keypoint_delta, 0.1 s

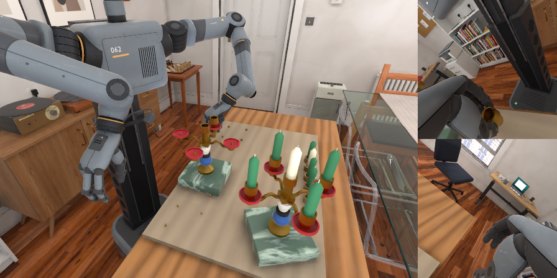R -242 388 406, 0 100 0, -34 0 -94, 49, tips 16 14 123, 27 80 125, 6 80 124, -13 40 67. L 14 480 843, 1 100 -1, 95 -1 32, 20, tips 17 -27 123, 25 -66 124, 6 -61 123, -14 -43 56. Base. Camera 567, -1 53 85, 100 1 0

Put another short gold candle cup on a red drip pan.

R500500500501500504498500495t500500500m500500500r500500500 L503456481486501496515500505t503478494i499514496m500507497r500500500 B500500500
